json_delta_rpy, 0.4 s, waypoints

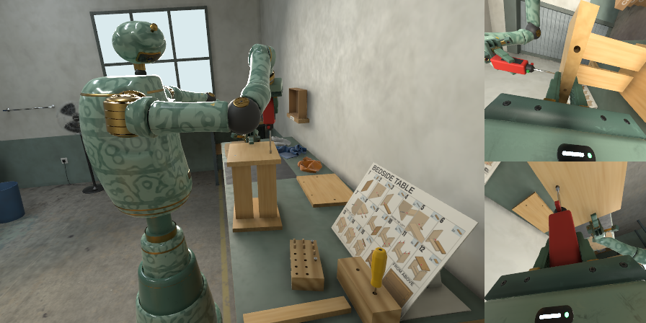R 470 23 1289, 18 46 -87, -94 35 -1, 42. L 412 179 1111, -9 -100 0, 0 0 -100, 18. Base. Camera 284 -994 1443, 7 94 -32, 99 -9 -7

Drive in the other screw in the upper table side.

{"right": {"position": {"x": 2.3, "y": 0.7, "z": -10.4}, "rotation": {"roll": 0.0, "pitch": 0.3, "yaw": -1.6}, "grip": 0.01}, "left": {"position": {"x": -0.2, "y": 0.0, "z": -1.9}, "rotation": {"roll": 0.2, "pitch": 0.1, "yaw": 0.0}, "grip": 0.00}, "base": {"forward": -0.1, "left": 0.0, "turn_left": 0.0}}
